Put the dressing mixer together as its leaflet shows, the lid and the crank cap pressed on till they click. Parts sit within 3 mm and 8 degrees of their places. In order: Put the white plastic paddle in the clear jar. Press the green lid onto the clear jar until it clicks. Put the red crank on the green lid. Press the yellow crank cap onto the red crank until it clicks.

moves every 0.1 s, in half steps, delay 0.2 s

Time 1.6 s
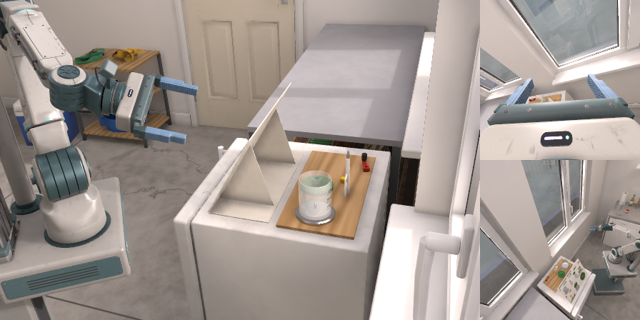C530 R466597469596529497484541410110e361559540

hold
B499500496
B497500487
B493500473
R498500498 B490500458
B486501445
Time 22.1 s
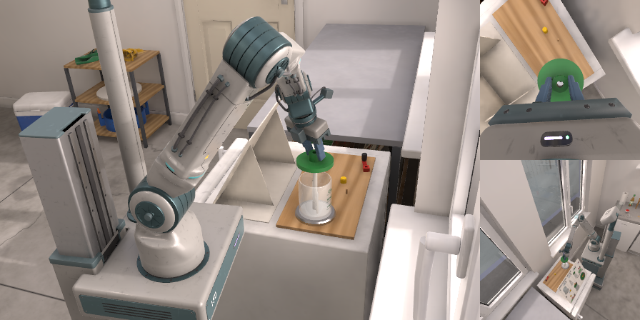C530 R537668544526594522564500423031e500567460

R500524500
R500530500
R500532500
R500532500
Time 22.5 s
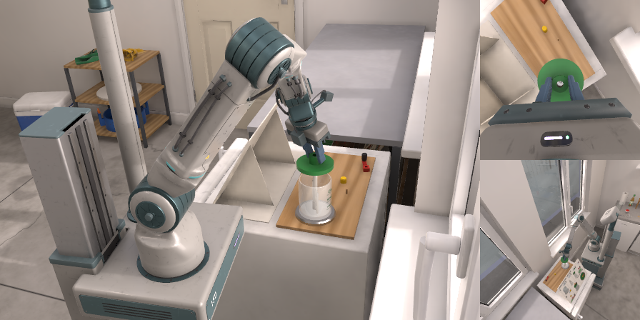C530 R537672544526594522564500423031e502568462

R499530498
R499526498
R500520500
R500518500
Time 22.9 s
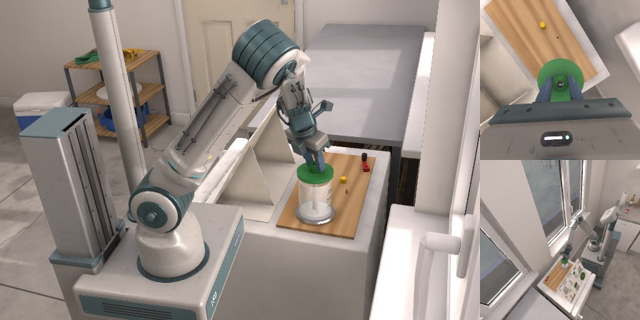C530 R537678544526594522564500423031e504570464

R500514500
R500514500
R500514500
R499516498
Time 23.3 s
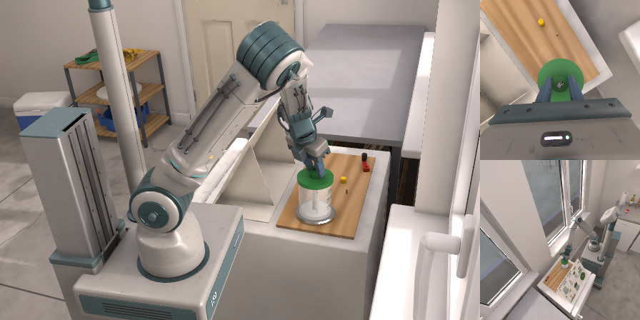C530 R537682544526594522564500423031e505571466

R499518498
R499514498
R499510498
R499504498
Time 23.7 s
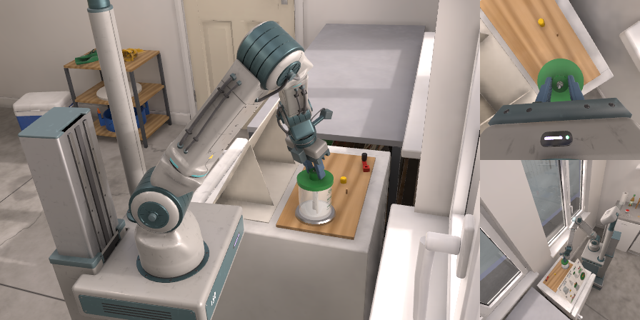C530 R537683544526594522564500423031e506571467

R499498498
R500494500
hold
hold
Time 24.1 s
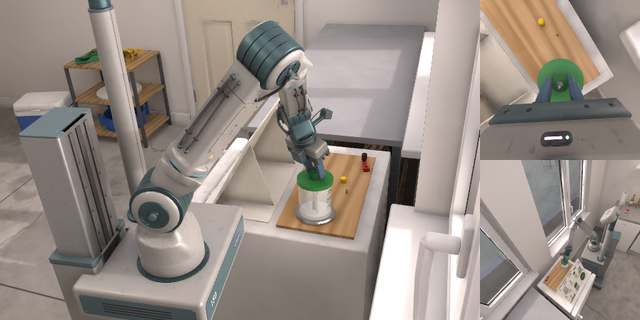C530 R537683544526594522564500423031e505571466

R499500498500500500500
hold
hold
hold
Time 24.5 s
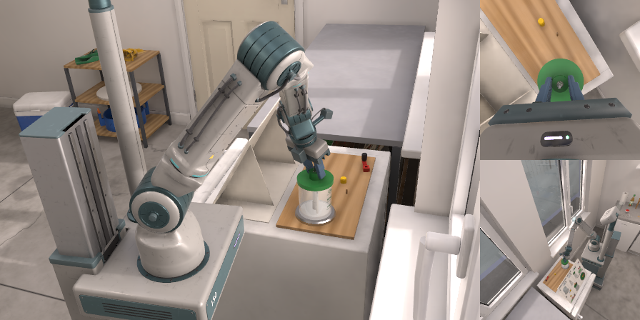C530 R537683544526594522564500423031e506571466

R500500500500500500521
hold
hold
hold
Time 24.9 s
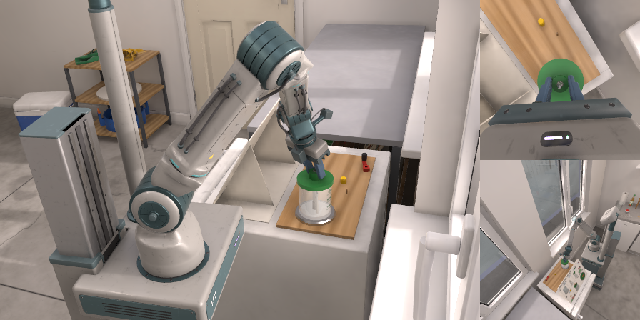C530 R537683544526594522564500423037e506571466

R499498498
R499480498
R500460500
R508452510500502500500
R516458522500504500500
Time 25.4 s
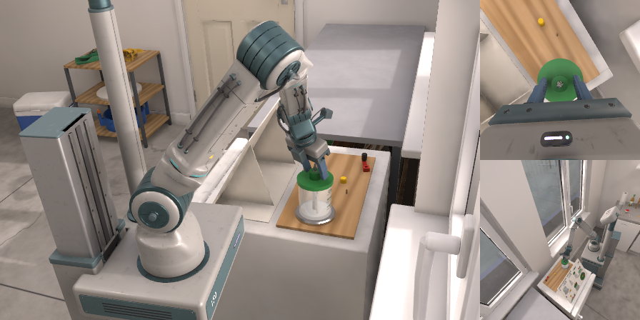C530 R537680544526594522564500423052e504570465

R536476547501508497500
R550494569502510495496
R562510586504512492500
R568518591504514492497
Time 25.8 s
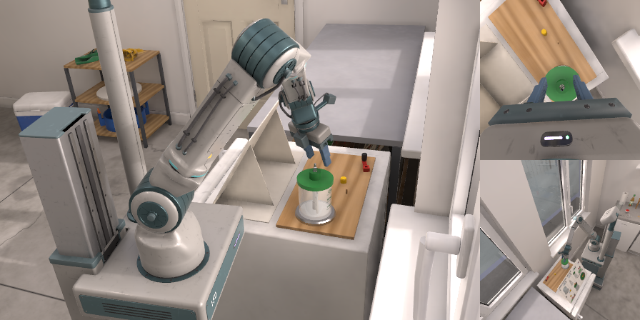C530 R542673550528594522561500421052e506572469

R570522592504514492500
R570526592504514492496
R568530591504514492500
R568532591504514492497
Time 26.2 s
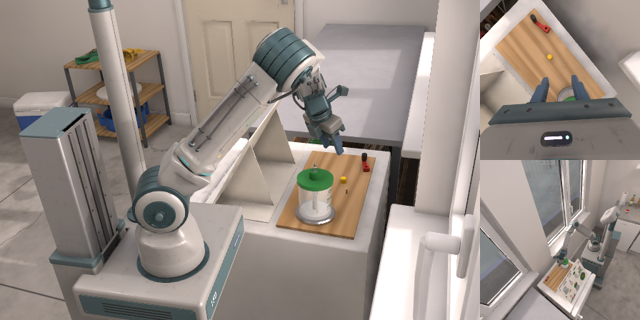C530 R554676566533592521554500416045e513579481

R568536591506514492500
R567538589505514490500
R567542587503514490500
R564544586504514492500
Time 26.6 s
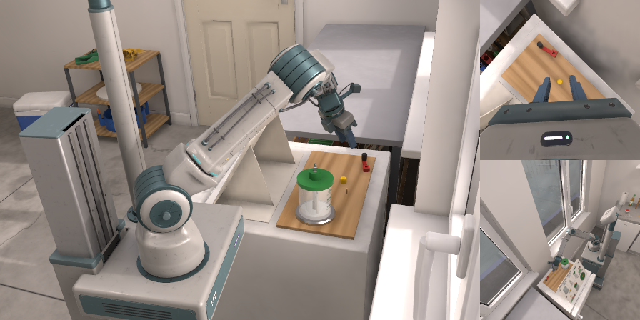C530 R570683587540590519545500410038e521598502

R560550581504512492500
R555552572504510492500
R540548554504508494500
R526540533
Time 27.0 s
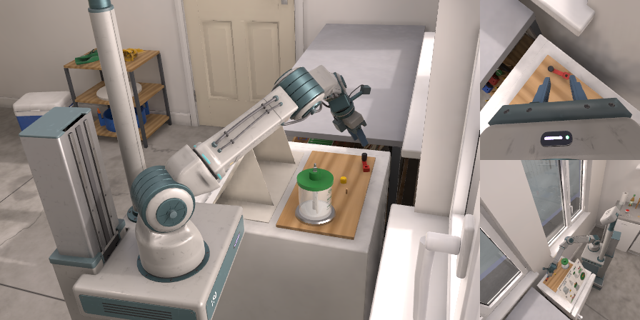C530 R581691602545588517537499407038e521613516

R514524514502502495500
hold
hold
R501498497500500500500
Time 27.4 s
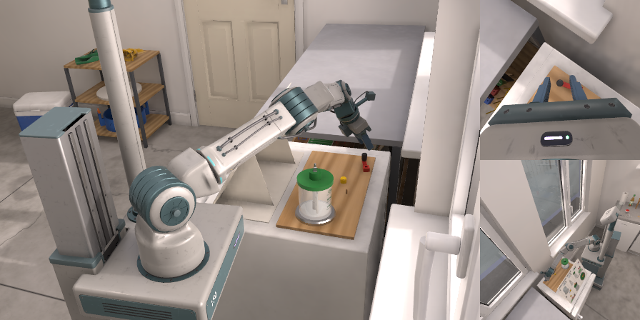C530 R587700610548586517533500406038e519626526

hold
R500500500
hold
R498512501
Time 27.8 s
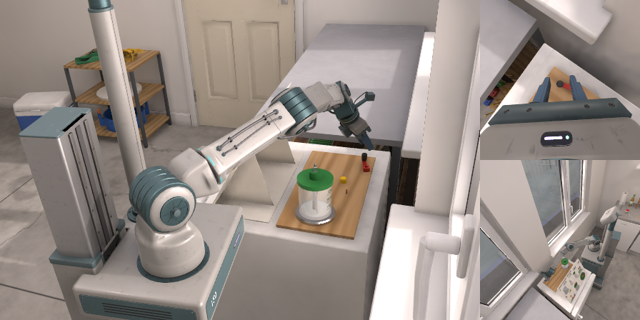C530 R587700610548586517533500406038e519626526

R498528501
R498540501
R499542503
R498536501
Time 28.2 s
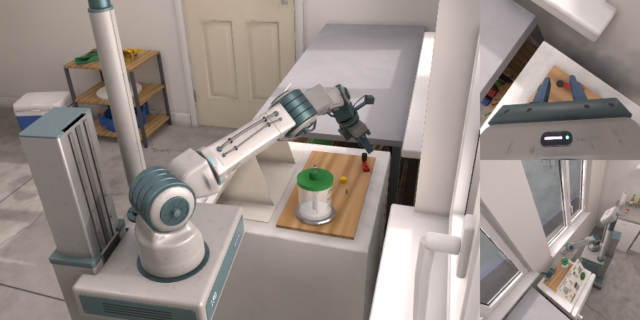C530 R587703610548586517533500406038e519628526

R500530500
R500516500
R499508498
hold
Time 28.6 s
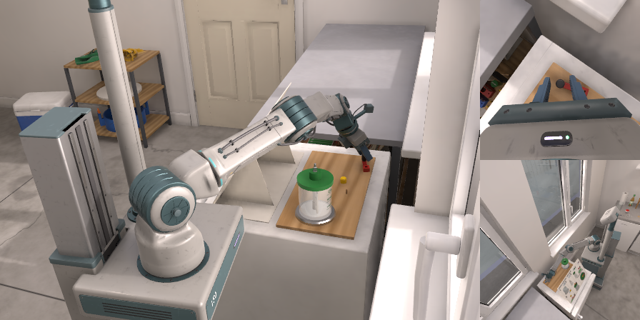C530 R587711611548586517533500406038e519633527

R499498498500500500462
hold
R500500500
hold
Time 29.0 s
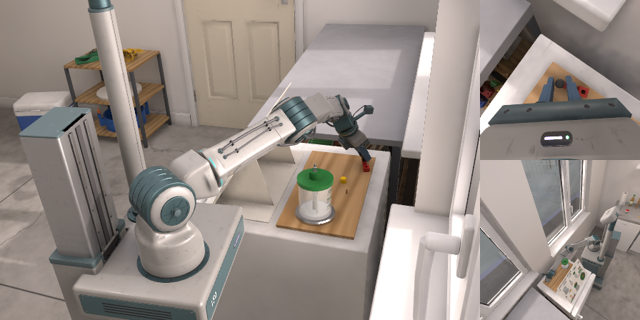C530 R587711610548586517533500406017e519633527

R500500500
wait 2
R497482499
R494462494
R482442479500498500500
R468436464
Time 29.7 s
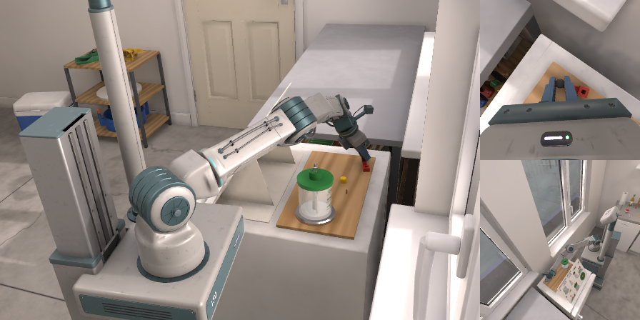C530 R587710611548586517533500406016e519632527

R456432448500496500500
R447432440
R443434433501496502500
R438436433499494503500
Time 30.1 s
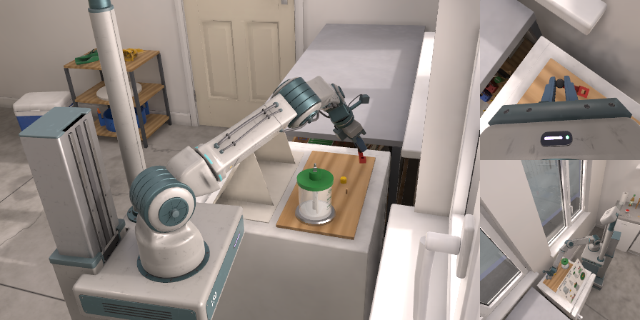C530 R581698604549586518535500406016e520616519

R438440433499494503500
R438440433498496501500e474416433
R436442431500496500500e468420433
R435444430500494500500e458420434
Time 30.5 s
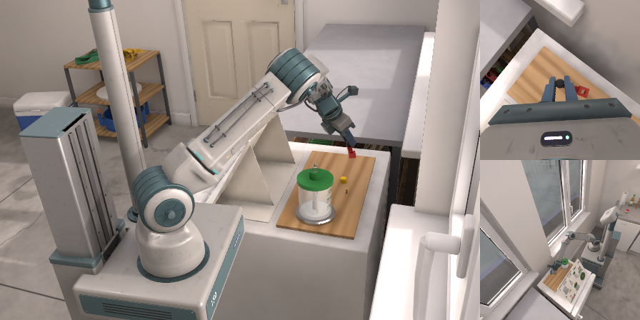C530 R569685591548586520538500408016e517595505

R435448430499494503500
R435450430499494503500
R434454428
R434456428500494500500
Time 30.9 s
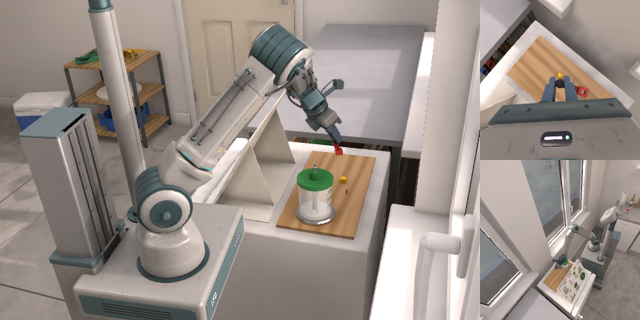C530 R555674577547586522542500409016e509578492

R436466433
R445480441500496500500
R460500459501496502500
R479514476
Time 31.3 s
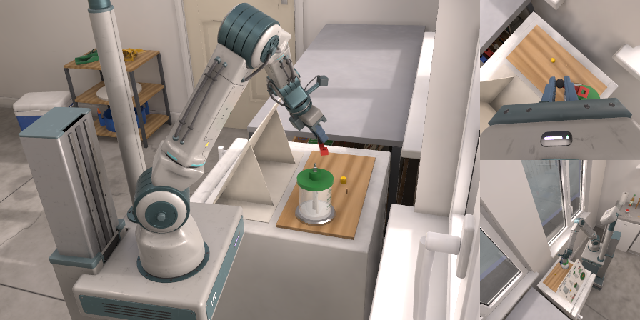C530 R542665562546586523545500411016e495564480

R492514490
R497506499
hold
hold
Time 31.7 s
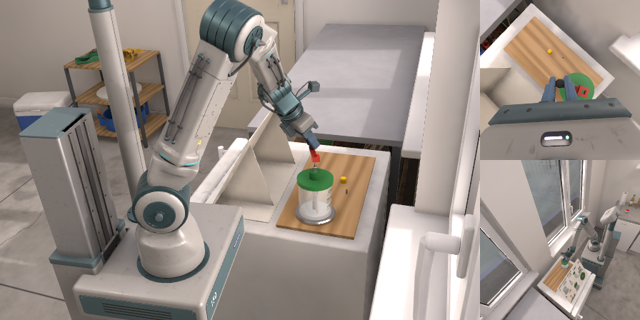C530 R536667556545586524547501412016e489561478

R501508502
R501516502
R501520502
R500520500
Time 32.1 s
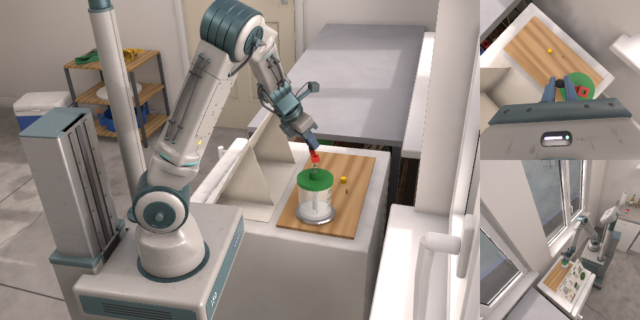C530 R536667557545586524547501412016e489561478

R498520501
R500520500
R500516500
R499514498
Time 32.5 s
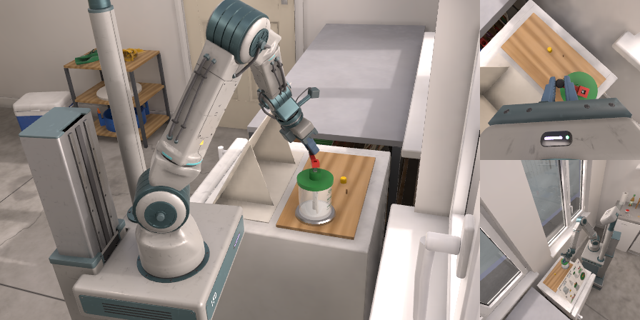C530 R536671557545586524547501412016e492563480

R500512500
R500510500
hold
R500504500500500500500
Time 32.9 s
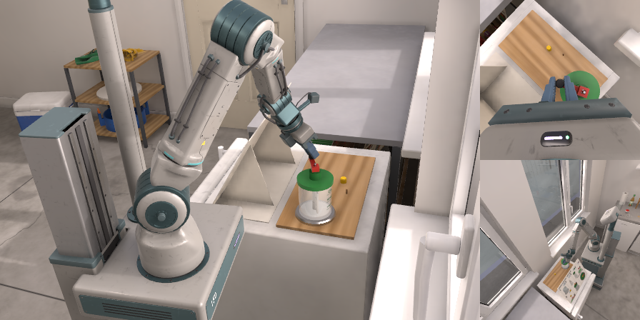C530 R536675557545586524547501412016e494564481

hold
hold
R500500500500500500500
hold
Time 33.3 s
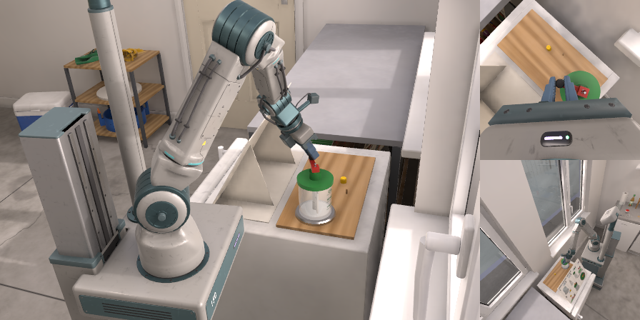C530 R536675557545586523547499412016e494564482

hold
hold
R500500500500500500520
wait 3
R500492500
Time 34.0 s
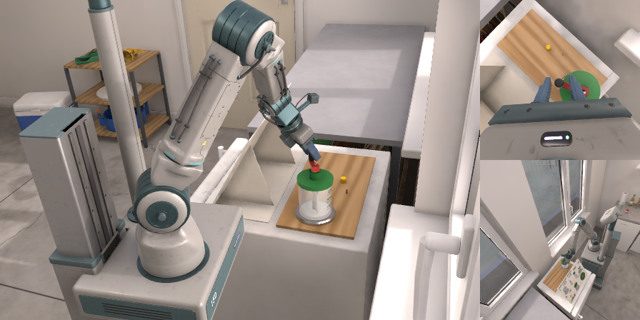C530 R536675557545586523547499412036e494564482

R500474500502500499500
R503462501503498501500
R512464509501492502500
R522480520499484503504
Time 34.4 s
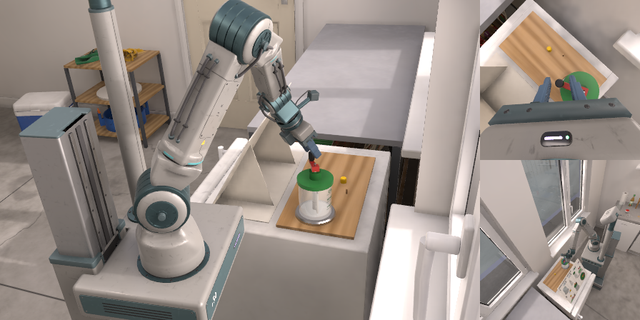C530 R536672557546586524547500412036e493563481

R535506532499474503500
R542526542499468503511
R549542549497462503500
R549552550496460501510
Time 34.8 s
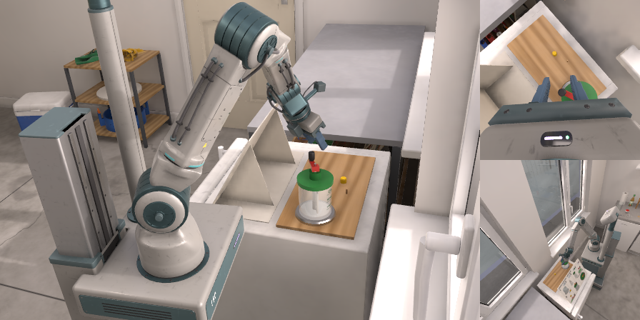C530 R541670562541587529558500419051e496565478

R550558550499460503500
R549564550499460503509
R551570550499460503500
R549576549499460503500
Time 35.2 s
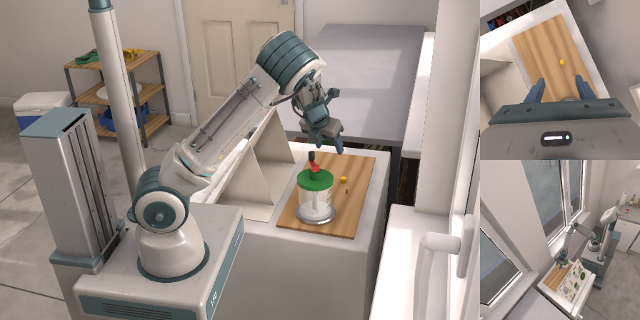C530 R552680572530588537578500438071e514579479

R543580544499464503500
R535576534498470501500
R521560522500480500500
R510540511500490500500
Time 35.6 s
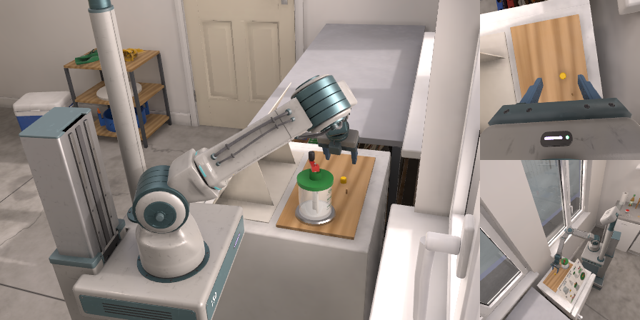C530 R562696581517589541592500460070e530603481

R503518503
hold
hold
R500500500
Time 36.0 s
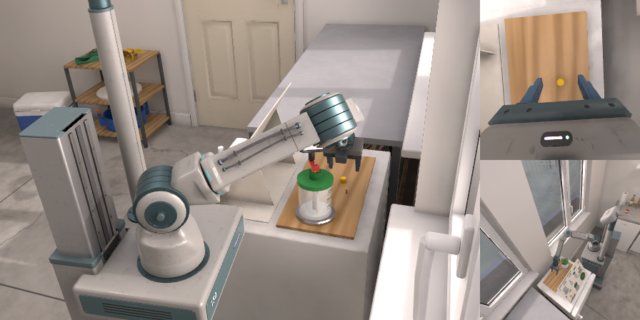C530 R564703584515590542594500467070e534613483

R500506500500500500487
R498518501
R497530499500500500477
R499536498
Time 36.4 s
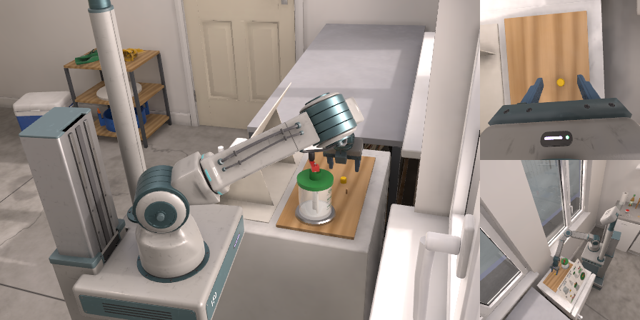C530 R564704584515590542594500467057e534613484

R499536498500500500493
R500530500
R500522500
R500510500
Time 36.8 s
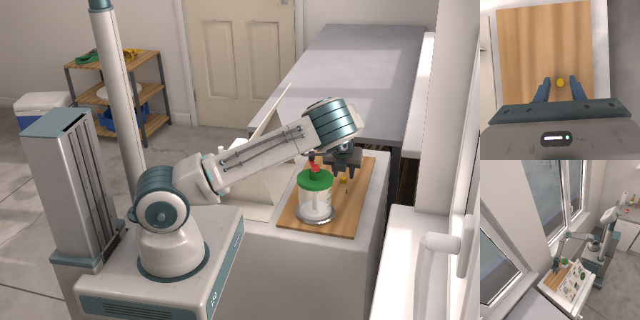C530 R564711583514590542594500467038e535616485

hold
hold
R500500500500500500462
hold
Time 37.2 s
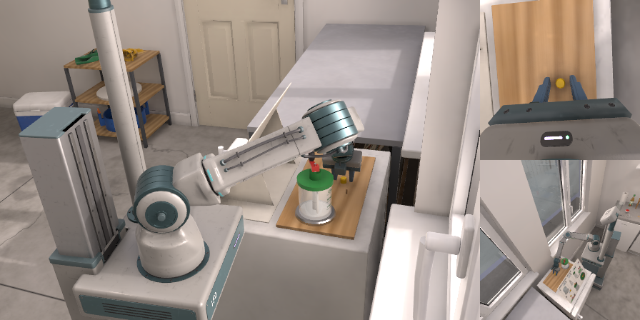C530 R564713584515590542594500467038e535618486

hold
hold
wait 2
R499480498
R499456498
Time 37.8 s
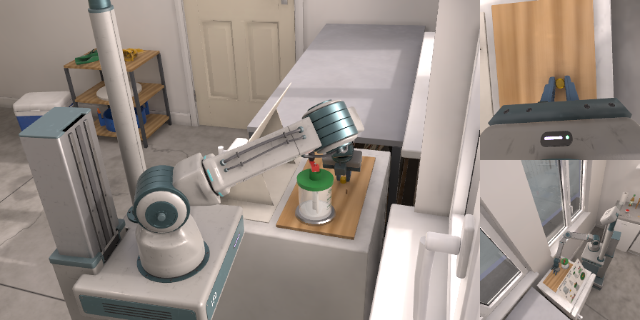C530 R564713584514590542594500467018e535618486

R495430491500504500500
R490418482500506500500
R481406471500512500500
R473404459500516500500
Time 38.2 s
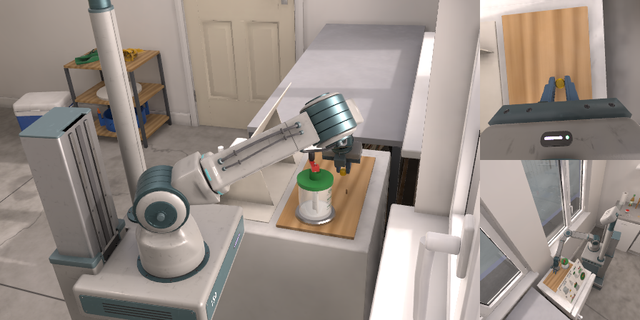C530 R563703583515589542594500465018e534613484

R464408447500522500500
R459416438500524500500
R454426429498526501500
R450434424498530501500
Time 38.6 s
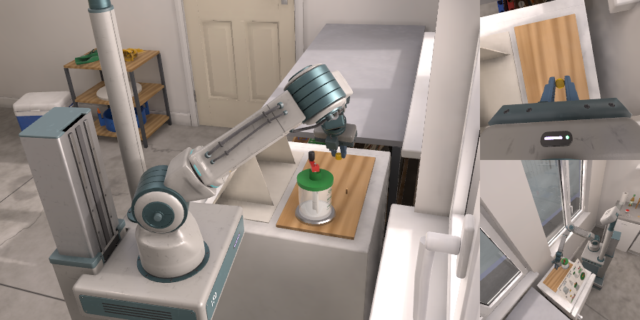C530 R556682572522589540588500452018e523590474

R447442421498532501500
R444448418500532500500
R446462419500530500500
R451476428501528502500
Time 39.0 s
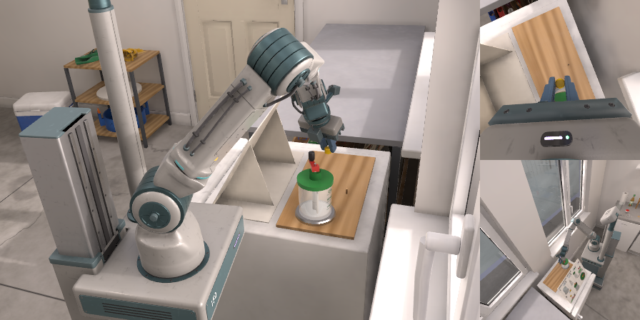C530 R546671558529589535577500436018e510575468

R465498449499522503500
R481514469498514501500
R493514486
hold
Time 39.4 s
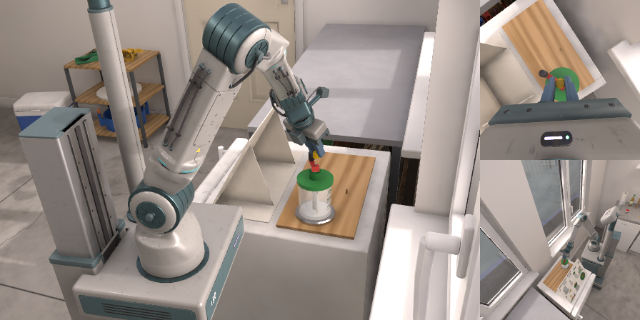C530 R537669545534589529564500423018e490561465

hold
hold
R499506503
R499510503
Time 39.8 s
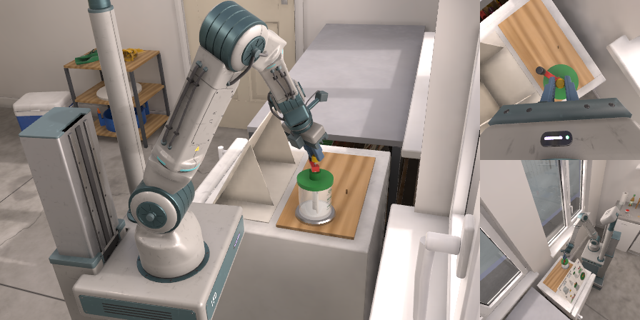C530 R537669544535589529564500423018e490561466

R498512501
R500512500
R500514500
R500514500e513506502
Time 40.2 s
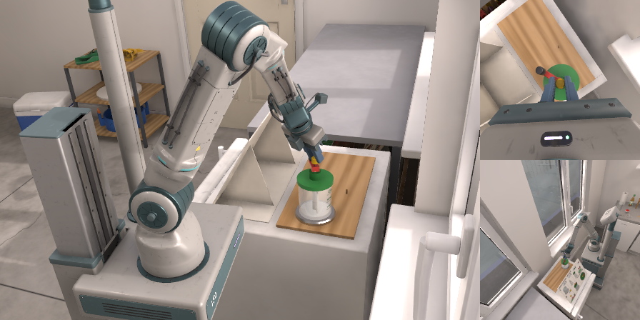C530 R537671544535589529564500423018e491561467

R500514500e511506500
R500512500
R500508500
hold
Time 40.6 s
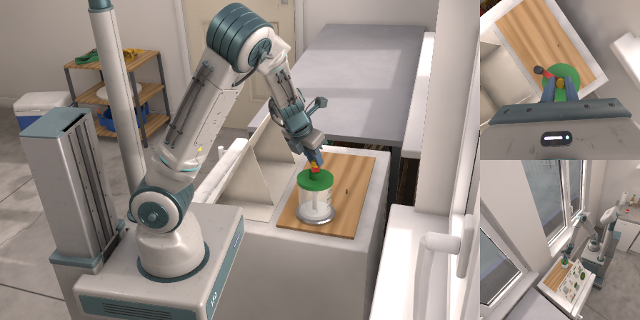C530 R537674544534589529564500423018e493562467

R502502499
R502498499
hold
hold
